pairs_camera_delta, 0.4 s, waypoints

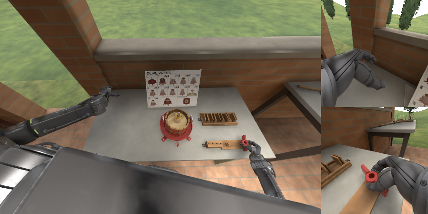R 565 242 713, -16 -18 97, 97 -19 13, 31, tips 13 17 104, 20 60 106, 5 60 105, -8 34 54, -18 33 49. L -282 -94 655, 43 -15 89, 79 55 -28, 63, tips 13 -2 104, 20 -76 105, 6 -77 105, -8 -34 56, -18 -33 50. Base. Camera 774, 0 -56 -83

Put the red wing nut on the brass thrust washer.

R: position x=+1 y=-23 z=-35 rotation rx=+0.1 ry=+0.1 rz=+0.0 grip=-16 thumb thumb_x=+3 thumb_y=+29 thumb_z=-10 index index_x=-2 index_y=-16 index_z=-5 middle middle_x=-1 middle_y=-16 middle_z=-6 ring ring_x=+0 ring_y=+0 ring_z=-4 little little_x=+1 little_y=+1 little_z=-3 | L: position x=+0 y=+0 z=+0 grip=-1 thumb thumb_x=+0 thumb_y=+0 thumb_z=+0 middle middle_x=+0 middle_y=+0 middle_z=+0 ring ring_x=+0 ring_y=+0 ring_z=-1 little little_x=+0 little_y=+0 little_z=+0 | base forward=+0 left=+0 turn_left=+0.0
